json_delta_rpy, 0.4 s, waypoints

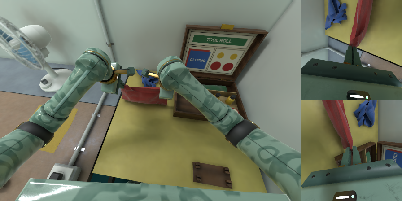R 508 -40 920, 47 2 -88, 88 -9 47, 8. L 515 155 929, 45 -10 -89, -88 9 -46, 2. Base. Head 3 54. Camera 152 4 1329, 58 3 -81, 5 -100 0

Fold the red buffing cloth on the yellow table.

{"right": {"position": {"x": -28.1, "y": 2.6, "z": -29.3}, "rotation": {"roll": -0.2, "pitch": 3.7, "yaw": 0.0}, "grip": 0.06}, "left": {"position": {"x": -30.8, "y": 2.9, "z": -32.1}, "rotation": {"roll": 0.8, "pitch": 3.6, "yaw": 0.1}, "grip": 0.00}, "base": {"forward": 0.1, "left": 0.0, "turn_left": 0.0}, "head": {"pan": 0.1, "tilt": 0.0}}
